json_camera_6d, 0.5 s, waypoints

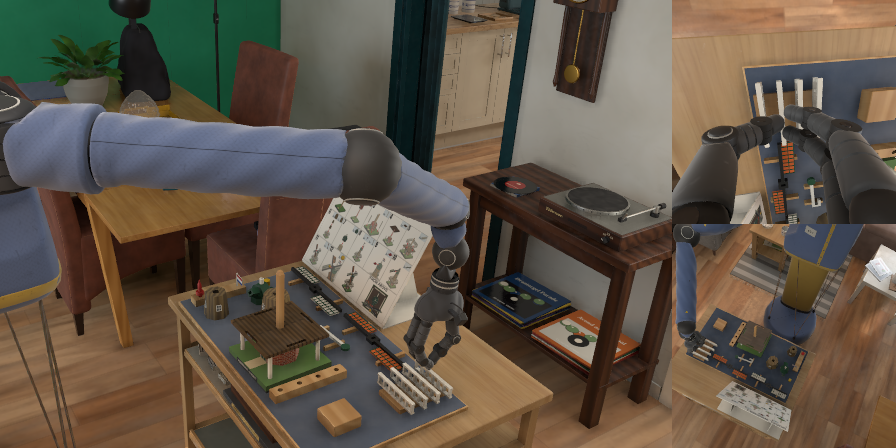R 208 298 1693, -12 91 39, -90 7 -43, 0, tips 0 -11 173, 15 9 175, -15 9 175. Base. Camera 1126, 4 -90 -44
{"arm": {"position": [0.208, 0.298, 1.693], "rotation": [0.421, 0.405, -0.812, -0.899, 0.068, -0.433], "gripper": 0.000, "thumb": [0.000, -0.011, 0.173], "index": [0.015, 0.009, 0.175], "middle": [-0.015, 0.009, 0.175]}, "base": [0.000, 0.000, 0.000]}

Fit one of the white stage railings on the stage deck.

{"arm": {"position": [0.249, 0.327, 1.707], "rotation": [0.539, 0.383, -0.750, -0.833, 0.113, -0.541], "gripper": 0.014, "thumb": [0.000, -0.020, 0.177], "index": [0.015, 0.018, 0.179], "middle": [-0.015, 0.017, 0.179]}, "base": [0.000, 0.000, 0.000]}
